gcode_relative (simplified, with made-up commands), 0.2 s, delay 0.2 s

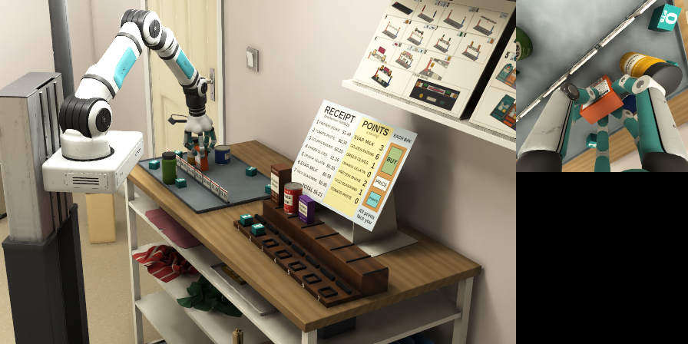R 269 611 81, 3 14 -99, 83 55 10, 24, tips 0 -21 146, 34 -11 146, 10 16 145, -10 16 145, -34 -10 145. Base. Camera 746 -1948 1003, -10 93 -36, 99 10 0

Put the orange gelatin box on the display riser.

G91 G1 X14.1 Y-18.8 Z32.4 A-0.1 B0.8 C-5.0 S8.9
M100 (ring) -1.2 -0.3 0.4
